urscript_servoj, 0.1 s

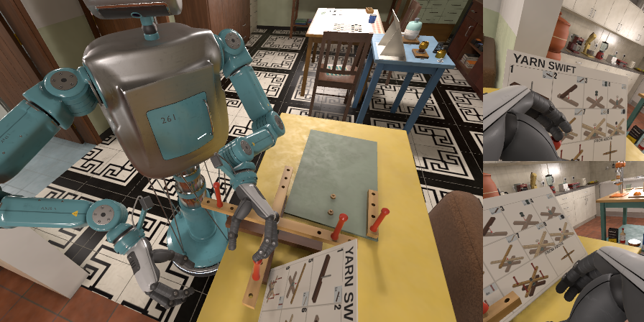R joints 64 65 -86 120 6 -44 141, 520 -206 141, 40 66 -64, 85 -52 0, 39, tips 15 20 124, 21 74 125, 4 74 125. L joints 47 6 -54 97 -4 -63 115, 575 -85 216, 42 -77 -48, -88 -47 0, 39, tips 15 -19 125, 21 -74 126, 4 -74 126. Torso joints 363. Base. Camera 759 -207 678, -60 41 -69, 59 81 -4
servoj([1.1096, 1.1271, -1.5015, 2.0986, 0.1056, -0.7652, 2.4594]) # right
rq_move(151) # right
set_thumb([0.015, 0.020, 0.124]) # right
set_index([0.021, 0.074, 0.125]) # right
set_middle([0.004, 0.074, 0.125]) # right
servoj([0.8171, 0.1034, -0.9444, 1.7004, -0.0782, -1.0985, 2.0106]) # left
rq_move(151) # left
set_thumb([0.015, -0.019, 0.125]) # left
set_index([0.021, -0.074, 0.126]) # left
set_middle([0.004, -0.074, 0.126]) # left
set_torso([0.363])
set_base([0.000, 0.000, 0.0000])

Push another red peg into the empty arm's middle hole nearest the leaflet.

set_index([0.021, 0.075, 0.125]) # right
servoj([0.8109, 0.0865, -0.9497, 1.6585, -0.0975, -1.0669, 2.0182]) # left
set_thumb([0.016, -0.020, 0.125]) # left
set_middle([0.004, -0.074, 0.125]) # left
set_base([0.000, 0.000, -0.0001])
